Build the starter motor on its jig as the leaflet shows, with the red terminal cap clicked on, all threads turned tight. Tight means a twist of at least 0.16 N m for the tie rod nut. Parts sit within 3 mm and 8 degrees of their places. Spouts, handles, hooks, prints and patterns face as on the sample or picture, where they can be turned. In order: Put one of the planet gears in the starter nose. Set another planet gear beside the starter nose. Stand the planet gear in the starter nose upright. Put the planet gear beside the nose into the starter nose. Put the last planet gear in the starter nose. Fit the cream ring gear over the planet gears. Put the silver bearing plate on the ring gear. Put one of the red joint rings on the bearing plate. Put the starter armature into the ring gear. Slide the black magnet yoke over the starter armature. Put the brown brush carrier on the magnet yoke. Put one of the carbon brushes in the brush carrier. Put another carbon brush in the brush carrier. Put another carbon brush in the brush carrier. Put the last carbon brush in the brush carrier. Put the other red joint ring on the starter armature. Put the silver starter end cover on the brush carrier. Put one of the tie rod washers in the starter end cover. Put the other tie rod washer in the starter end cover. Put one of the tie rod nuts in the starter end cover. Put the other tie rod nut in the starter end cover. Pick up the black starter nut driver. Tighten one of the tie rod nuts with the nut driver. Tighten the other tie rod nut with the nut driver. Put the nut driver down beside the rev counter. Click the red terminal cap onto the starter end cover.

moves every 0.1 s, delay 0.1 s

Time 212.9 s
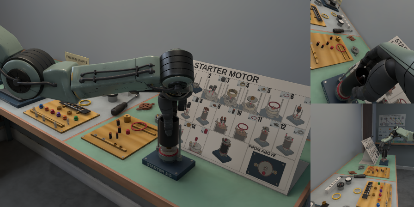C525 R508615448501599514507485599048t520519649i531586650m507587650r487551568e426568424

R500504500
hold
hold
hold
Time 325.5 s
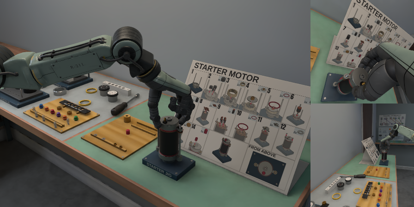C525 R508611447500600497590501544049t520522649i531589650m508589650r486552567e398568435

hold
hold
R499500500
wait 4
Rt501516497i499492499m500492498
Rt500506499i500497499m500497499
Rt500499500i500501500m500501500
hold
Ri500501500m500501500
Rt500499500i500501500
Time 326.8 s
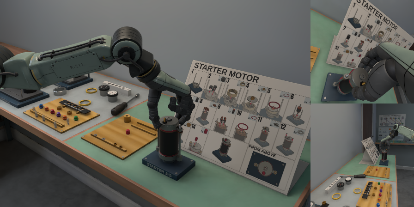C525 R508611447500600497590501544053t519519649i531591650m508591650r486552567e398568435

Rt500498500i500502500m500502500
Rt500494500i500506500m500506500r500499503
Rt500496500i500505500r500499506
Rt500498500i500503500m500503500r500499506
Rr500499507
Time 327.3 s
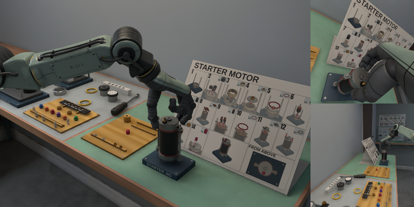C525 R508611447500600497590501544063t519515649i531596650m508597650r486551571e398568435

Rr500499506
Rr500498505
hold
hold
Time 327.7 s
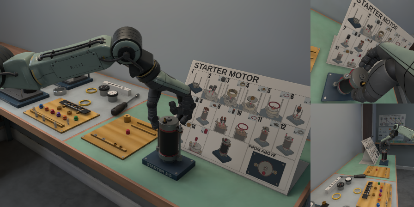C525 R508611447500600497590501544063t519515649i531596650m508597650r486548579e398568435

hold
hold
hold
hold
hold
Rr500500501
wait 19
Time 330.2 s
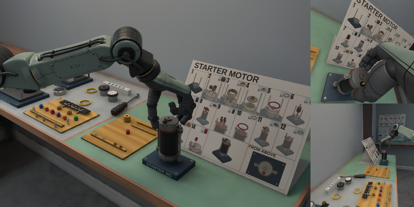C525 R508611447500600497590501544063t519515649i531596650m508597650r486548580e398568435

hold
R500496500
R500491500
R500485500
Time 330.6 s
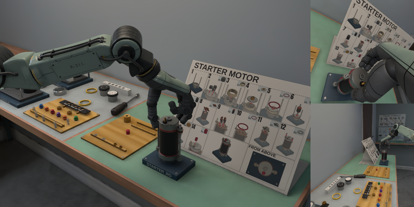C525 R508610447500600497590501544063t519515649i531596650m508597650r486548580e398568435

R500481500
R500483500
R500488500
R500494500
